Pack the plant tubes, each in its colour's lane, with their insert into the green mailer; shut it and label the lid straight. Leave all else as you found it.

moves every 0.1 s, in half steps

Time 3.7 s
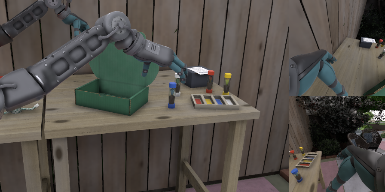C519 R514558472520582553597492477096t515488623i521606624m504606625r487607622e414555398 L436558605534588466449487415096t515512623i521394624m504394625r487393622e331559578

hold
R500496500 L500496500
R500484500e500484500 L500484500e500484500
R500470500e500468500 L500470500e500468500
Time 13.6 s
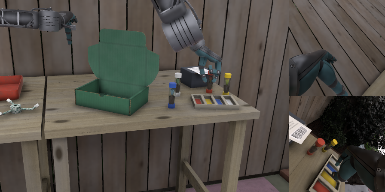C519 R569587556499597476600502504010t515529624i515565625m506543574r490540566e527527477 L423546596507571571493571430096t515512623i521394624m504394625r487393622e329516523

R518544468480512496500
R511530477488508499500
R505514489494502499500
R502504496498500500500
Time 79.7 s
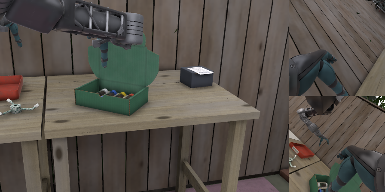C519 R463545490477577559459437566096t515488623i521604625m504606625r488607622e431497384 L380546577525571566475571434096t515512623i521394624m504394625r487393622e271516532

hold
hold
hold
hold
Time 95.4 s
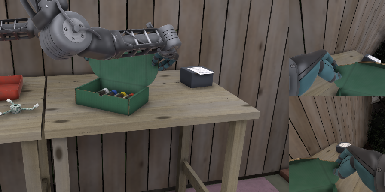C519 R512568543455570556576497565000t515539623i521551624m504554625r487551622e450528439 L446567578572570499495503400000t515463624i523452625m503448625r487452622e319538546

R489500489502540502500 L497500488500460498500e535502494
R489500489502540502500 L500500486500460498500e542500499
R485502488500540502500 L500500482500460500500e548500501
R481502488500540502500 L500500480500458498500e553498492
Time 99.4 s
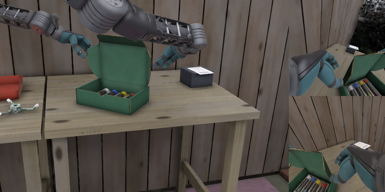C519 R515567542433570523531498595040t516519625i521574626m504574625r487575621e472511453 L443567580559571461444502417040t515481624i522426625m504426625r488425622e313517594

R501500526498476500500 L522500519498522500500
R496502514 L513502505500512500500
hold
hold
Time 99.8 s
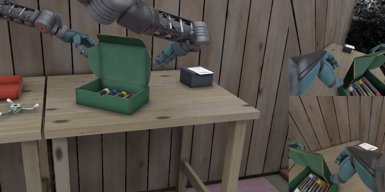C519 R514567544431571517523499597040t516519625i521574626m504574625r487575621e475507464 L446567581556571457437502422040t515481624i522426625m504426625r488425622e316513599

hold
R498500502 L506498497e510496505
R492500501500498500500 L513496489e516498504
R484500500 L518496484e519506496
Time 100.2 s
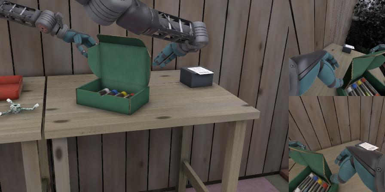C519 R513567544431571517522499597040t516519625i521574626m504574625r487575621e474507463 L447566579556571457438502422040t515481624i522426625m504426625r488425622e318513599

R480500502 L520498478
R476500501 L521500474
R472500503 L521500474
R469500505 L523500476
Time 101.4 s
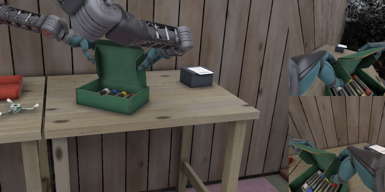C519 R499571542434573516513490599040t515519624i521574626m504574625r487575621e468515452 L456570566554573458431509428039t515481625i522426625m504426625r488425622e327519593

R483524474511486493500 L489524471513514495500
R483526476511488493500 L491524473513514495500e497508490
R484526478511488491500t501501499i499500499 L491526475513512495500e499508490
R486524482509490493500 L492522479511510495500
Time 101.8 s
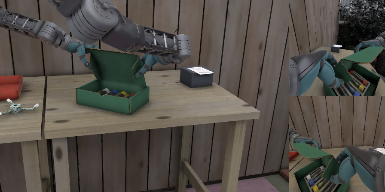C519 R496575538436575516504482598041t515518624i521575626m504574625r487575621e466517450 L454574561553575459425517436040t516481625i522426625m504426625r488425622e326521591

R489518487507492495500 L494516483508508497500i499500501
R495512493r500497500 L497510492
R496506498t501508500i500496500m500498500r500495500 L500506496m501500501
hold
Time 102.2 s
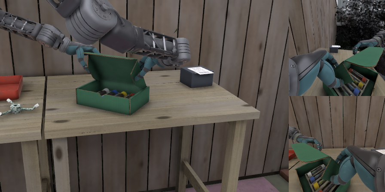C519 R495577536437576517501479598041t514518624i521575625m504574625r487572621e465518450 L453576560552576461424521439041t515482625i521425626m504426625r488425622e325522590

hold
Rr500499500 Lm500499501
Lt501497499
hold
R498508496502498498500 L497504494502500500500i500501499
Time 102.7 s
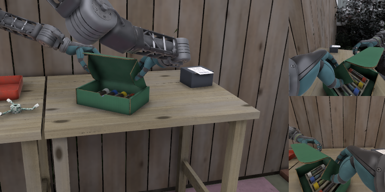C519 R495577536437576517500479598039t514519624i521574625m504574625r487572622e465518450 L453576560552576461424521439042t515482624i521425626m504425626r488425622e325522589

R497512488506498497500 L489510489506500497500
R496520479511500495500t501503499i500498500m500499500 L484518482511498495500t501496500
R495528473513500493500t501502500i500499500 L480526478513498493500
R497532474513500493500t502501500m500499500r500499500 L482528480513500493500i500502500m499503499r500505500
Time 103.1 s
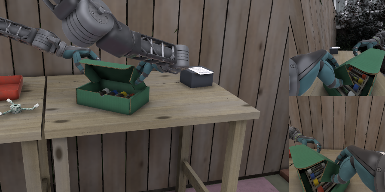C519 R495581533440577523498470595040t514520624i521574625m504575625r488573622e463519448 L451579557556576468425530441042t514481624i521425625m505422627r488424622e321526583

R496528477511502493500t503500500i500501500m500499500r500499500 L484526484513500493500t502493499i500504500m499506498r500502500
R498520484506502497500t502500500i500501500r500499500 L489520491t502494499
R497514490 L491514493502498500500t502493499m500505499r500502499
R498506496r500498499 Lr500502499
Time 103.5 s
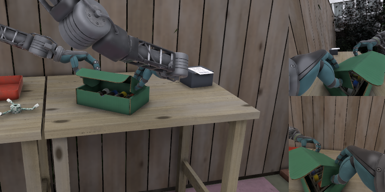C519 R495584531442577528498465594042t513518624i521574625m504576626r488576622e461521447 L449582555558576472426535443039t513479624i521428625m504423626r488423622e319529577

Rt502504500i500499500
Rt502506499i500498500m500497499 Lt502496500r500501500
Rt502507499i500497500r500499500 L496498502t502500501i500496501m500501500r500498501
Rm500496499 L491492507498498504500t502515502i500484502m500488501r500488502
L490478517497494506500t502528500i500471500m500481501r500475501
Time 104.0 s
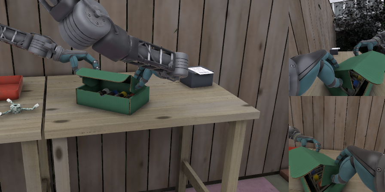C519 R495584531442577527498465594039t514520624i521572625m504577626r488577622e461521447 L448582556557577472426534443044t513481625i521423626m504421626r488420623e318528578

L491462527497488510500t502528499i500471498m500474500r500478500e501476544
L496454536494482517500t501522497m500481498r500483498
L501452542491478523500t500510498r500491498
L514456536489478527500
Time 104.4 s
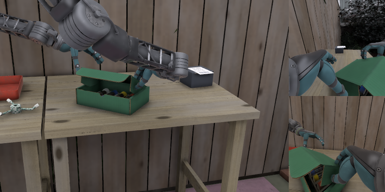C519 R495584531442577527498465594039t514521624i521572625m504577626r488577622e461521447 L447574562553581474429526435096t515510624i521395624m504396626r488397622e320523587

L527464529489480529500
L542472521487482531500
L549482515485482531500
L555492508483484530500
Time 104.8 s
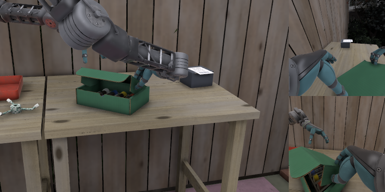C519 R495584531442577527498465594038t514521624i521572625m504577626r488577622e461521447 L453567567539588473436505423096t515512623i521394624m504394625r488393622e333521591

L560502501481484530500e596488486
L563512495479486530500
L563520491477486528500
L562530489475488525500
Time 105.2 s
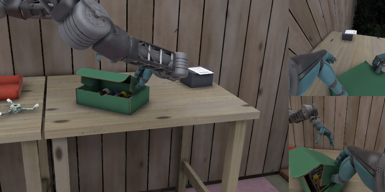C519 R495584531442577527498465594038t514521624i521572625m504577626r488577622e461521447 L465569567523590462446479418096t515512623i521394624m504394625r488393622e354518586

L558536484475488523500
R502500498 L550542481476488521500
R509492495 L541546476478490518500e571476455
R519476490500502500500 L529546477485492512500e556472470
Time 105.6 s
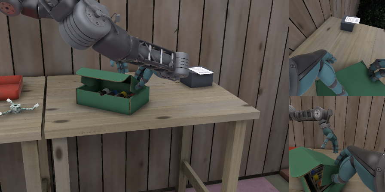C519 R495583531442577527498465594036t514523624i521572625m504576625r488575622e462521447 L478577562512583445459453421096t515512623i521394624m504394625r488393622e371514576

R530458485502504500500r500498500 L517542478491496507500e540476480
R529440471508508503500t501505500i500496500m500496500e507486452 L506532479496498504500e524486486
R521428454514516504500t500497501i500501500m500499501r500498500 L502522482496498502500e513492491
R501426436516522504500i500501500 L500514484e508494497
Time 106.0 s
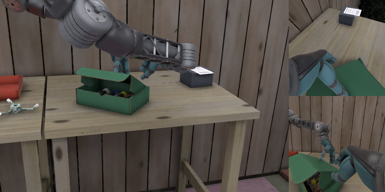C519 R501571525443574535504461592028t516527624i521569625m504571625r488573622e463518437 L480584557510580441463448423096t515512623i521394624m504394625r488393622e377510573

R476428427518526504500m500501500 L497508490498500502500e506494503
R455438433514524502500
R464466458508514501500
R485488486504506500500
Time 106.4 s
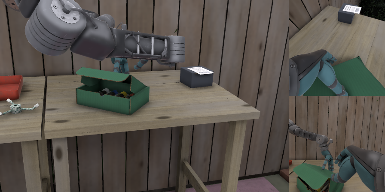C519 R495559513449570549518453586034t515522624i521572625m504572625r488573622e451517414 L480585555509579440463446424096t515512623i521394624m504394625r488393622e378510574

R500498502
hold
hold
L500500500
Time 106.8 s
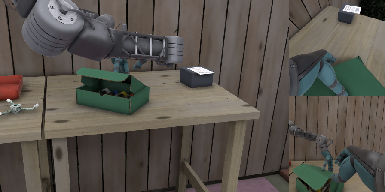C519 R495559513449570550519452586034t515522624i521572625m504572625r488573622e451517414 L480585556509579440463447424096t515512623i521394624m504394625r488393622e378510573

R498498500
R480490484502506498500
R454482463504512498500 L498500500
R423486451502518496500 L496502498e501496506
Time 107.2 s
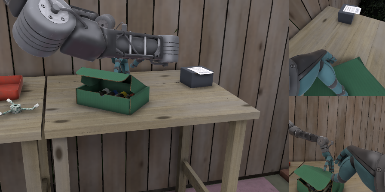C519 R492557511451570552521451585034t515522624i521572625m504572625r488573622e445516408 L480585556509579440463447424096t515512623i521394624m504394625r488393622e378510574

R402494455499520494500
R393510466495520493500
R392526478493518493500e399474447
R394542492489518493500
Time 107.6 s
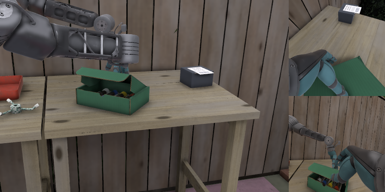C519 R473558502462573557531452582034t515522624i521572625m504572625r488573622e424511393 L480585556509579440463446424096t515512623i521394624m504394625r488393622e378509574

R401554507485516492500
R413564519485514492500
R427566524485512494500
R447556522486510496500
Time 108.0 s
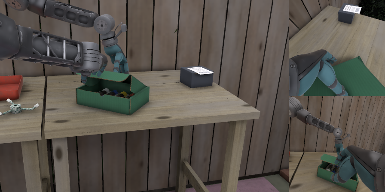C519 R453570504473580553538458583034t515522624i521572625m504572625r488573622e412509390 L480585556509579440463447424096t515512623i521394624m504394625r488393622e378509574

R466538518490506497500
R485522510494502497500e512502501
hold
hold
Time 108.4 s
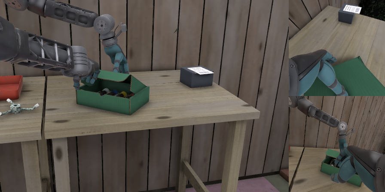C519 R447577507476584549540463584034t515522624i521572625m504572625r488573622e414510390 L480585556509579440463447424096t515512623i521394624m504394625r488393622e378509574

hold
hold
hold
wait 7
R501504506 L498500498
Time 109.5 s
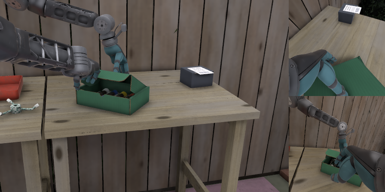C519 R447577507476584549540463584034t515522624i521572625m504572625r488573622e414510390 L480585556509579440463447424096t515512623i521394624m504394625r488393622e378509574

R503508512502500500500 L498500496e501494506
R504512521504500498500 L496502496e503490508
R506514523504502496500 L497502494498500502500t500501500e503492506
R506518521506502497500 L497502492e504494504
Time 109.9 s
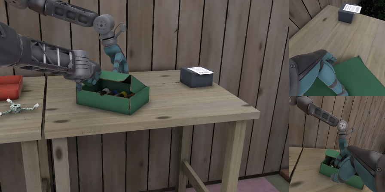C519 R448580511478583551540460582034t515522624i521572625m504572625r488573622e413513394 L479585555509579439464445424096t516512623i521394624m504394625r488393622e378508576

R506524517509500495500 L497502490500500500500e503494506
R506528515513500493500 Le501494506
R506528515515500492500m500502501 L497504494502500498500t500503499
R506528517517500492500m500504501 L497506494504500498500e502494504
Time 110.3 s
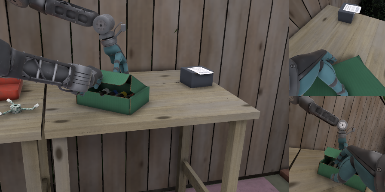C519 R450586514482578559538450578033t515522624i521572625m504569625r488570622e404520402 L479585555509579439463446424096t516510624i521394624m504394625r488393622e378506577

R508526519517498492500 Lt499505498e504492504
R508524521517498492500m500505501r499503500 L497506490504500498500
R510522521515500492500m500506501 L497506490504500498500
R510520523517500490500r499504500e499524544 L497508488506500497500t498503499
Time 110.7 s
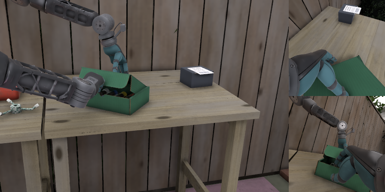C519 R451591518486572568535439571033t515522624i521572625m504569625r487570621e397527413 L479585555510580441463447423096t517514622i521394624m504394625r488393622e379505578

R512516523519498490500m500507502e512522538 L497510488508500497500
R510510523519498490500r500505500e519518532 L496514485513502493500
R508506519519500490500m500508502e519516528 L492518481519502492500t497500499
R505506511517500490500r500506501e514512524 L490522477521500490500t497498500
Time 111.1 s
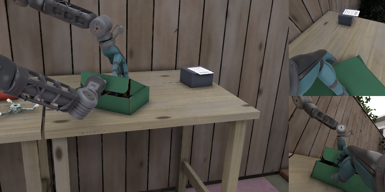C519 R453593523491562578531427561035t515522624i521572625m504573626r487571620e400531420 L479586554513584448461456419096t516515622i521394624m504394625r488393622e378506578

R504508502513498491500e506510521 L492518481521500490500t496498500
R500504496 L493518487519500490500
R495498491m499503500r500505501 L495518489519500490500t497498500
R490486481502500500500 L495516489517500492500t497497501
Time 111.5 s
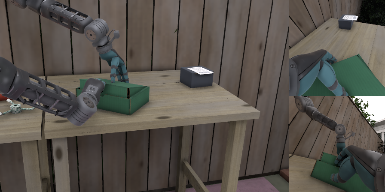C519 R453594522492559581528424558036t515522624i521572625m504574626r488572621e399532423 L478589553518588457459466415096t516514622i521394624m504394625r488393622e377507578

R487478472m499501500 L495514489515502494500t497495501
R488472462498498500500m500497499r500500501 L495512491513502493500t497495501
R496466459496498502500m501496499r500497500 L495514491511500495500t497494501
R506462460494500501500r500496500 L495514493511500495500t497494501
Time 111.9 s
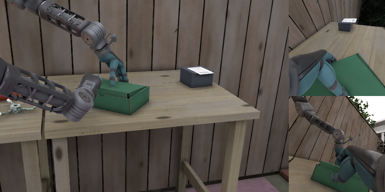C519 R451587514491560580529425559035t515522624i521572625m504573625r488575622e396528416 L478591551521591464458475413096t515511623i521394624m504394625r488393622e377508577

R514460463494500503500r500497499 L496514496511500495500t497495501
R516460464494500503500m500499500 L494516495513500495500t498496500e494516483
R516460464494500503500 L497516494513500495500e492520481
R513466471496500504500 L496514498t498498500e494514485
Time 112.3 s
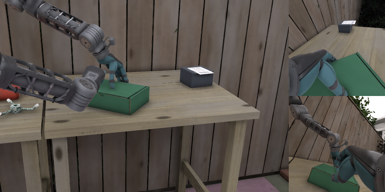C519 R455579507490563577530429563035t515522624i521572625m504572625r488572621e396522406 L478592551523592469457481412096t514509623i521394624m504394625r488393622e376511575

R508476481 L496514500506500497500t498498500e497508490
R503488490498500502500 L496510500506500497500t498497501
Lt499496501
R500500498500500500500
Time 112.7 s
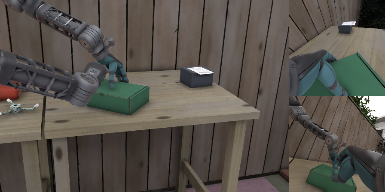C519 R456576505489564576531430564035t515522624i521572625m504572625r488572621e397520403 L478592551524592470457483412096t515511622i521394624m504394625r488393622e375511574

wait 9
Lt499497501
hold
hold
R498500498
hold
hold
Lt498497500
hold
hold
hold
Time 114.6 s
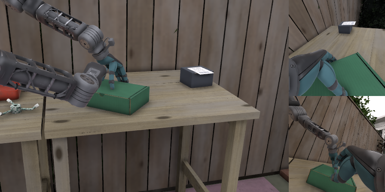C519 R456576505490564576531429564035t515522624i521572625m504572625r488572621e397520403 L478592551524592470456483412096t515510623i521394624m504394625r488393622e375511574

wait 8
Lt499497501
hold
hold
L496510496
hold
hold
L496506498
L498502498
L500488500
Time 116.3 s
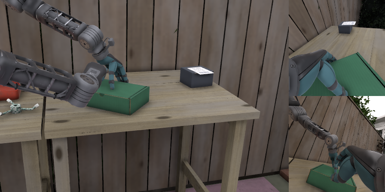C519 R456576505490564576531429564035t515522624i521572625m504572625r488572621e397520403 L478592551524592470456483412096t516510623i521394624m504394625r488393622e375511574

L500470502t498498500
L494450499t499501500
L487436489t500504500e492486533
L475428475t501504500e488486537
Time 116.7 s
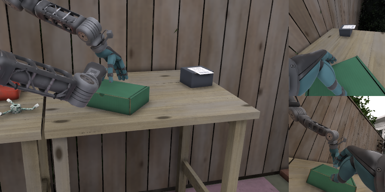C519 R456576505489564576531429564035t515522624i521572625m504572625r488572621e397520403 L476583550525593472457484411096t514510623i521394624m504394625r488393622e374509579

L464426464e484490532
L456430459e483494526
L458438459e488494521
L467454468e495494513
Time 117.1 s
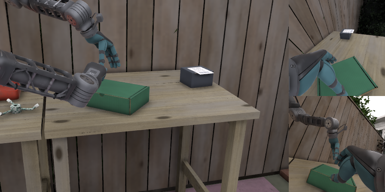C519 R456577505489564576531429564035t515522624i521572625m504572625r488572621e397520403 L468568542525593472457485411096t515512623i521394624m504394625r488393622e370508585

L480468480
L491484491
hold
hold
hold
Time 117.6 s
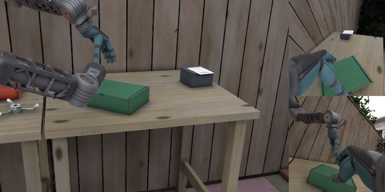C519 R456576505489564576531429564035t515522624i521572625m504572625r488572621e397520403 L465564540524593472457485411096t515512623i521394624m504394625r488393622e370507586

B502499503
B505497510
L502500502500498500500 B511494522
B517490534
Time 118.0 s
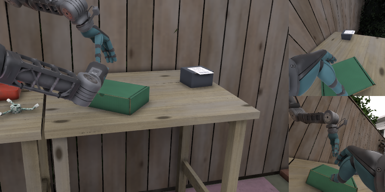C519 R457577508487564576529430565035t515522624i521572625m504572625r488572621e402520405 L466564543525593473460484410096t515512623i521394624m504394625r488393622e370507587

L504498502500500500500 B523486545
B528482554
B531478563
B534473570
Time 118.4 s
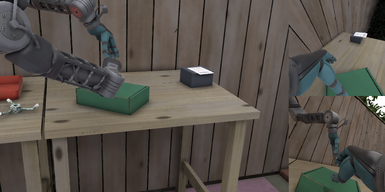C519 R466577525476564573519429568035t515522624i521572625m504572625r488572621e427520415 L470563562529593477474484405096t515512623i521394624m504394625r488393622e368507590

B535470575
B536466579
B534464581
B532461580
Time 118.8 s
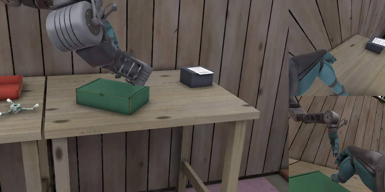C519 R477577550460564566503429571035t515522624i521572625m504572625r488572621e464520433 L472563586534593484496484401096t515512623i521394624m504394625r488393622e366507590

B529461578
B526461575
B521463570
B516466563
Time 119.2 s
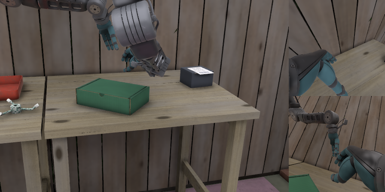C519 R483576572447564555487429570035t515522624i521572625m504572625r488572621e495520455 L470563606537593492518484403096t515512623i521394624m504394625r488393622e365507586

B513471554
B510476544
B506482533
B503488522
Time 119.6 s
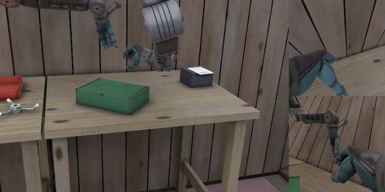C519 R484576583440564547478429567035t515522624i521572625m504572625r488572621e512520469 L467563615537593497531484406096t515512623i521394624m504394625r488393622e366507582

B502494510
hold
L498500500
hold
